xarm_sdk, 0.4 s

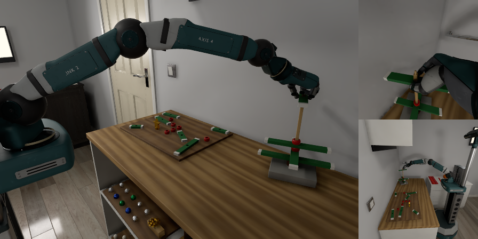R 796 -404 1115, 62 20 -76, 31 -95 0, 12, tips 15 28 124, 16 65 125, 7 45 64. Base. Camera 26 -726 1322, 57 74 -35, 78 -62 -4
arm.set_servo_cartesian([796.3, -404.3, 1114.7, 179.8, -40.6, 18.2])
arm.set_gripper_position(108)
arm.move_thumb(14.9, 27.9, 124.1)
arm.move_index(15.6, 64.8, 125.2)
arm.move_middle(6.9, 45.3, 63.5)
base.move(0.0, 0.0, 0.0)

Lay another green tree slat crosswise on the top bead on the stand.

arm.set_servo_cartesian([796.3, -404.1, 1028.5, 179.8, -40.5, 18.1])
arm.set_gripper_position(0)
arm.move_thumb(15.7, 33.9, 122.9)
arm.move_index(16.3, 58.4, 124.3)
arm.move_middle(6.9, 45.3, 63.6)
